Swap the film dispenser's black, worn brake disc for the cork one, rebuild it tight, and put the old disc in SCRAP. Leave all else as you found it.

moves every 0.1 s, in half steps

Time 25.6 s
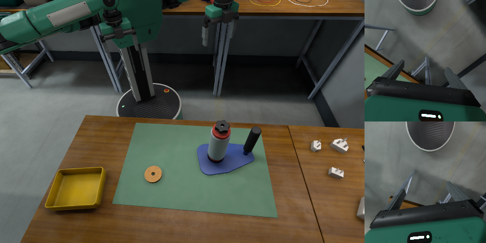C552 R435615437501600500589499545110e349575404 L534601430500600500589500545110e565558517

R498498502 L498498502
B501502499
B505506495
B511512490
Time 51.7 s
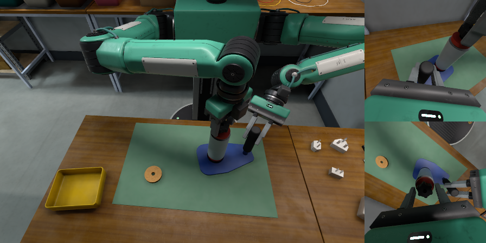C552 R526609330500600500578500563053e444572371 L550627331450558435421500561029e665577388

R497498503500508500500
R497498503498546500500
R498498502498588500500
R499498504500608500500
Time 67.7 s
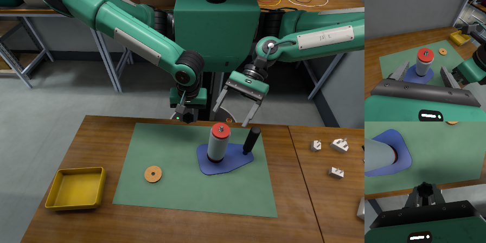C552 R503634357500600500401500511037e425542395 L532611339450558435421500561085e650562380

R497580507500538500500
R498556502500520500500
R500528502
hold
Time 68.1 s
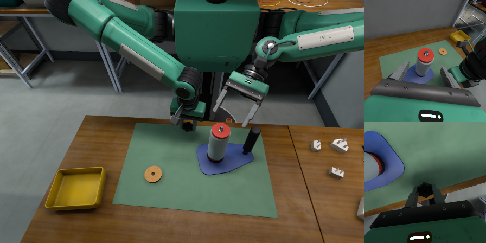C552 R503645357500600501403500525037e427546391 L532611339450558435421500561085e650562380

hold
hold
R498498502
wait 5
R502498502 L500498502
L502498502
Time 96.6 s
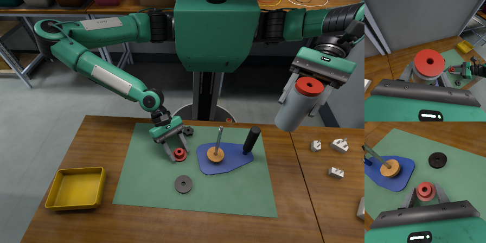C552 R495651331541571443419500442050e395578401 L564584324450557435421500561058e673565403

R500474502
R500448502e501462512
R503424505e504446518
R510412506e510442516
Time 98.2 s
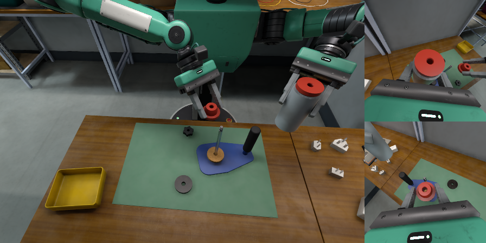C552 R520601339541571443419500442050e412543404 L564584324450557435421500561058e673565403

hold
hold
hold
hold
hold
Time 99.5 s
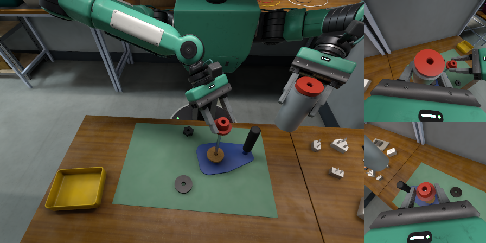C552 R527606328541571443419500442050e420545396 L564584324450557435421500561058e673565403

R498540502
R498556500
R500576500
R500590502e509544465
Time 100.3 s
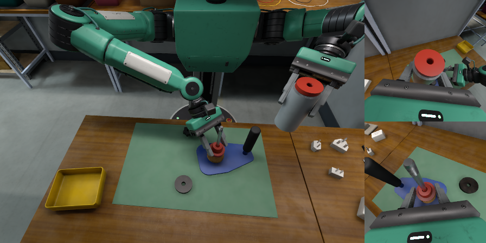C552 R527638328541571443419500442050e422561385 L564584324450557435421500561058e673565403

R499544504e503536483
R499530504498500500520e503528487
R500514502e503512493
Re503502497
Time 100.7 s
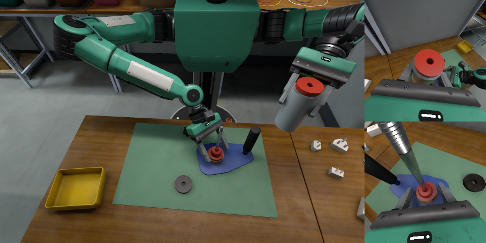C552 R527644328541571442419500442070e422567382 L564584324450557435421500561058e673565403

R498498502
L498496502
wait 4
R496498501
hold
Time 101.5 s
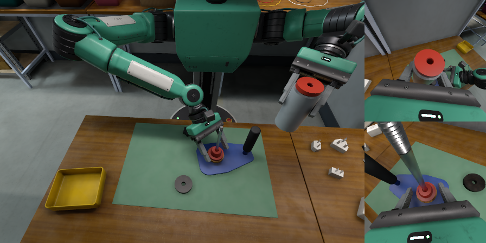C552 R527644328541571442419500442070e422567382 L564584324450557435421500561058e673565403

hold
hold
R488482519
R475466538502502500500
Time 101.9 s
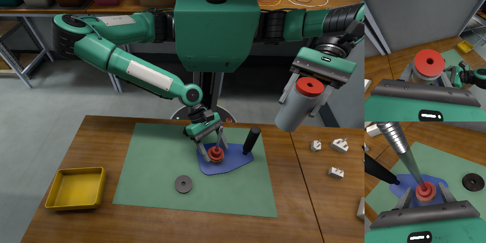C552 R526643329541571443419500442070e421566383 L564584324450557435421500561058e673565403

R462456551505506503500
R455456557508512507500e476452540 L493496506
R460468550514518509500e495450532 L472496504
R469484535519524510500e512456516 L444496506
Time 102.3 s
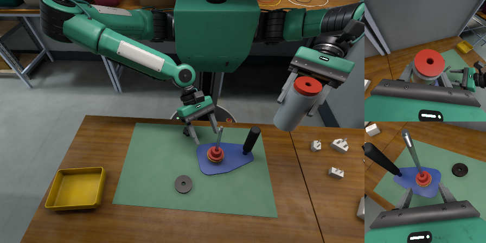C552 R518635340534576444414500449070e416557391 L562584325450557435421500561058e671564402

R474496524521526512500e523466503 L416498508
R476500522523526511500e527472500 L397496508
R478502521522526509500e524478499 L390494509
R480502521522526508500e522484497 L390494513
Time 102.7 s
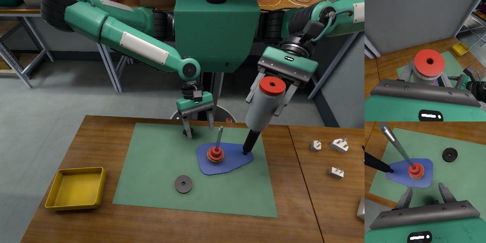C552 R513635344517586452406500466070e420550392 L542584325450558435421500561058e657554391

R482504522522526508500 L403496513
R482504522522526506497 L420502509
R484504520524526505500 L448524507
R484504520523526503497 L475550505e477510476
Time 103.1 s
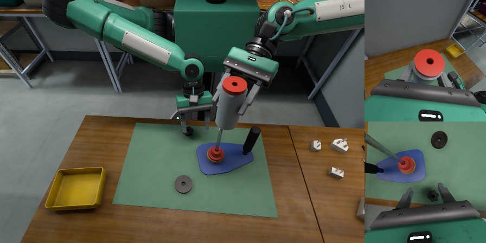C552 R509636348507593463402500483067e423549391 L525584327450557435421500561058e642549382

R486506521523526503500 L493576504e491526475
R485508524523526501500 L498588502e496540472
R484508522525526501500 L502594502e498548470
R484508522524526499496 L500586502
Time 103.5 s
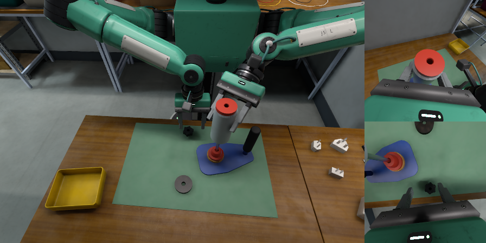C552 R505638353499598482400500504066e424550390 L523604327450557435421500561058e641556377

R486506521522526497500 L501568504
R488506521520524498500 L499546504
R492504518516520497500 L501528504
R495504513512514497500 L501524504
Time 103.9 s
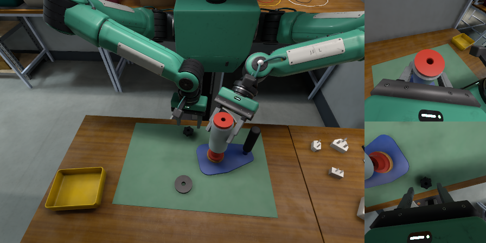C552 R503639357500600497402500522062e422552390 L523616327450557435421500561058e640563373

R497502507508506498500 L500526502
L500530502
R498498502500500500500 L500530502
L500526502
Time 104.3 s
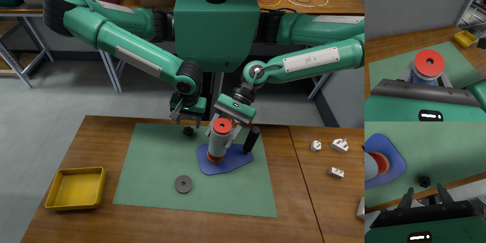C552 R503640357500600500403500525062e421553390 L523622327450557435421500561058e640568371

L500524502
L500522502
L500514502
hold
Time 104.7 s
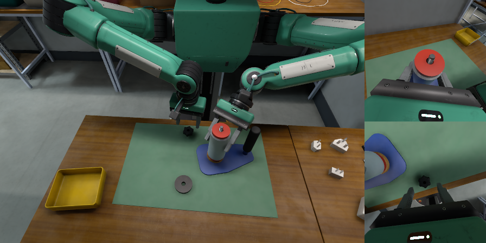C552 R502640357500600500403500525062e421553390 L523627327450557435421500561058e640571370

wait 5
R502500502
hold
hold
hold
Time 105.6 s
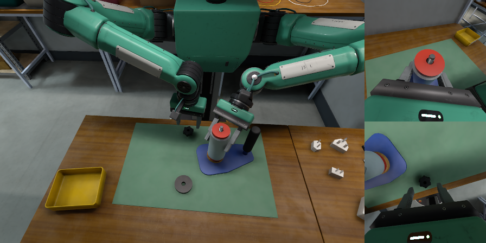C552 R503640357500600500403500525062e421553389 L523627327450557435421500561058e640571370

R500520500500502500494
R502542498
R502550500
R500546502e511518483
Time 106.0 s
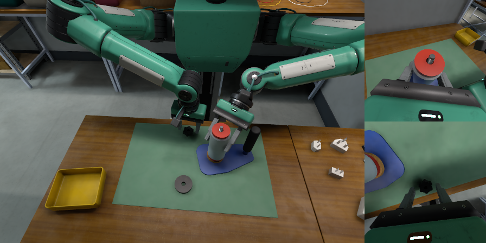C552 R503649357500600501403500526056e422556387 L523627327450558435421500561058e640571370

R500532502
R500518502
R498508502
R498502502
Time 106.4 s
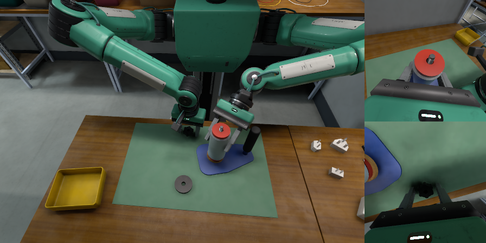C552 R503653357500600500403500526056e423558385 L523627327450558435421500561058e640571370

hold
R500498502500500500468 L500500502500500500522
hold
hold
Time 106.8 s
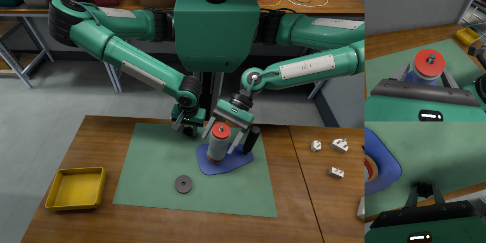C552 R503653357500600501403500526037e423558385 L523627327450558435421500561080e640571370

hold
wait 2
R500470502 L512478518
R500438502500496500500 L526456535
R504408499498476500500 L539436549
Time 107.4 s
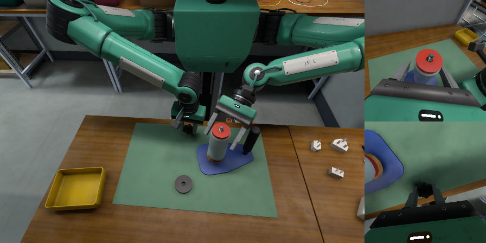C552 R503647356500600501403500525037e422556387 L526623330450558435421500561080e643568372

R505396497500450500500 L548432553500500500494
R509402492500424500500 L562446542
R510416488502406500500e499496504 L578464528500500498486
R512424487502398500500e503500497 L591480515e588510577
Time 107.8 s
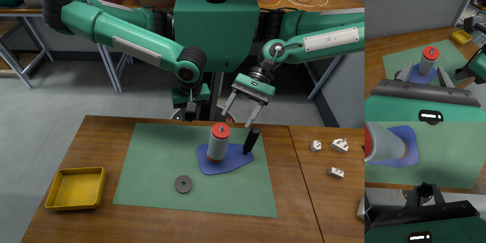C552 R504626355500600500404500474037e421552390 L539612339450558435421500561064e657564385

R512426489500396500500e503504495 L598490508500500500495e589524583
R512428489500398500500e507506492 L583494505e574530570
R510428488502396500500e510506488 L560496505e553526554
R511434485502396500500e513508485 L531498502
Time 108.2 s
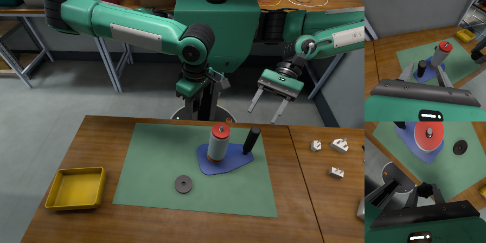C552 R507610352499600500449500414037e422553389 L557610340450557435421500561059e673569400

R515442483500396498500e519510482
R516452478500396498500e524514478
R519460475500396500500e528516476 L497498503
R523466475500396500500e533518472
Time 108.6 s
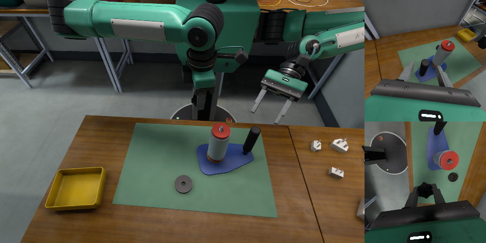C552 R511600347500600500523500403037e426555385 L558610340450558435421500561059e674570402

R525472472500396500500e536520470
R526480470500398500500e538522469
R528484467500396500500e543520470
R530488467500396500500e543520472
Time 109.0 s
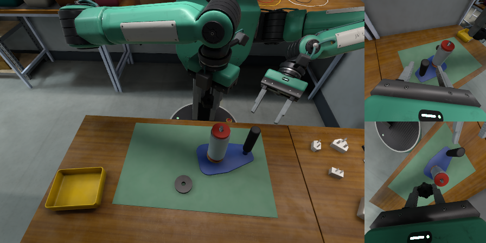C552 R517595340500600500584500446037e434559379 L558610340450558435421500561059e674569402

R530490467502396500500e545500482
R529490465500398500500e543494489
R528488467500404498500e542506485
R521490475500422498500
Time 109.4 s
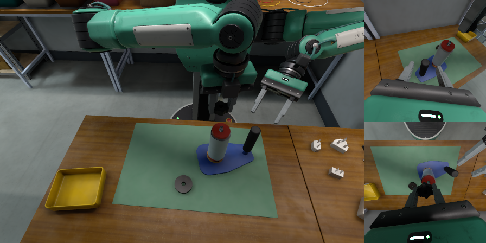C552 R524593333500600500598500517037e444559376 L558610340450558435421500561059e674569402

R515494483500442500500
R507496492500468500500
R500498500
hold
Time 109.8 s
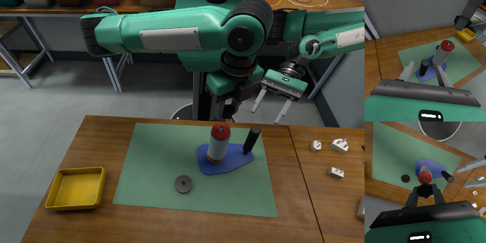C552 R526593330500600500590500543037e447561374 L558610340450558435421500561059e674569402

hold
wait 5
R497496503
hold
R497498503
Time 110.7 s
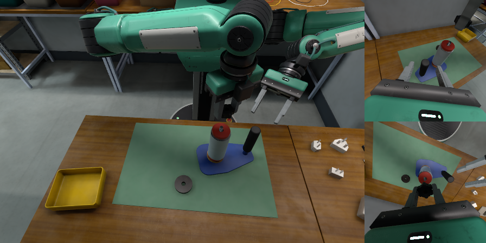C552 R526592330500600500590500543037e447561374 L558610340450558435421500561059e674569402

hold
hold
R497524503 L490522494
R497550503 L482548483
R494560501 L474566473
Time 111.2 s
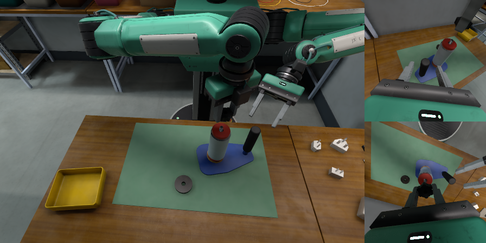C552 R525598330500600500590500543037e446564374 L556615338450558435421500561059e672571398

R496552501 L471568467
R499536504 L471554469
R499522506 L474534475
R499514504 L483514487
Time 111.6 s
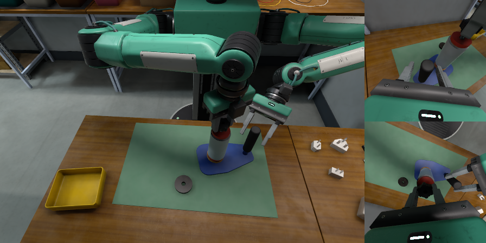C552 R525607330500600500590500543037e444568372 L551627331450558435421500561059e666576389

R498514502
R498510502
hold
L500498502500500500460
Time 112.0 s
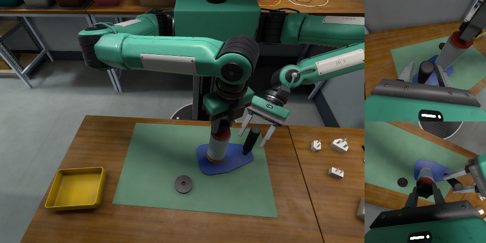C552 R525608330500600500590500543037e444569372 L550628331450558435421500561059e665576388

L498500502500500500460
L498498502500500500471
hold
hold
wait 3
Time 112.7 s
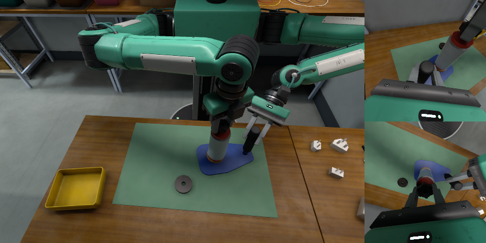C552 R525608330500600500590500543036e444569372 L550628331450557435421500561029e665576388

R498504502498532500500e500492502
R498504502498570500500
R498504502498594500500
R498504502498606502500
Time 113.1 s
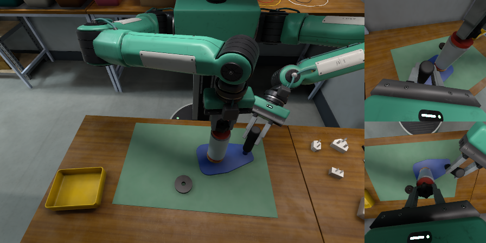C552 R525608330501600500600499492036e443567373 L550628331450557435421500561029e665576388

R497504503498614502500e504478507
R497504503498614502500
R497504503498614502500
R497504503498614502500e508476509
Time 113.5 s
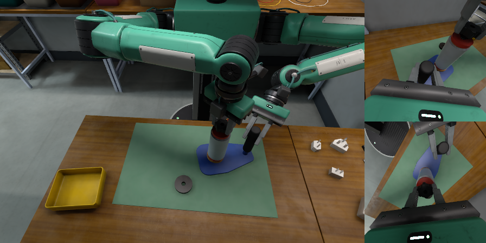C552 R526608330501600500561499421036e443562375 L550628331450558435421500561029e665576388

R497504503499616504500
R497504503501616504500
R495504503501614504500e510472510
R495504503501614504500
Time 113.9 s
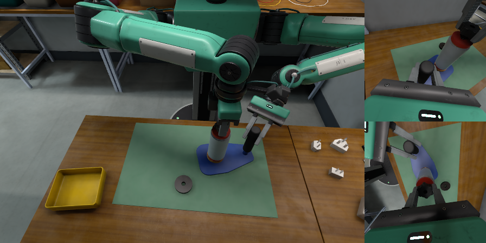C552 R526608330501600500482500402036e444556377 L550628331450558435421500561029e665576388

R495504503501616504500
R495504505501614504500
R495504505501614504500e517470513
R495504505503614503500
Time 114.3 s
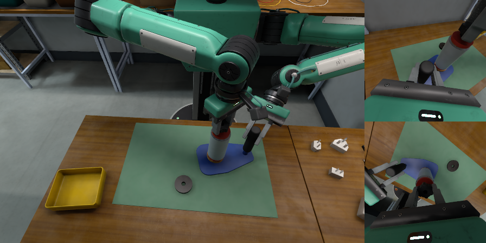C552 R526608330501600499415500448036e446550380 L550628331450558435421500561029e665576388

R495504505503614503500
R495504505503614503500
R495502505502614502500e524468515
R495502505502614502500
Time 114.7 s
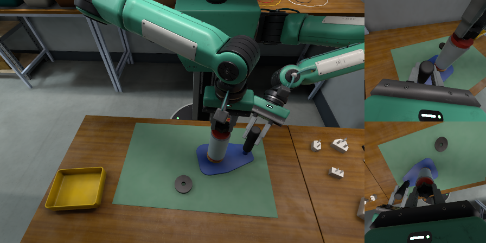C552 R525608330501600499404501527036e449543384 L550628331450558435421500561029e665576388

R497502505502614502500
R497502505502616502500
R497502505502616502500
R497502505502610502500
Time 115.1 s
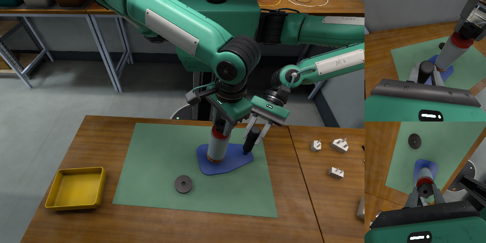C552 R525608330501600499456501590036e454536388 L550628331450558435421500561029e665576388

R497502505502594502500e532472518
R497502505502574502500
R497502505502552502500
R497502505502532502516
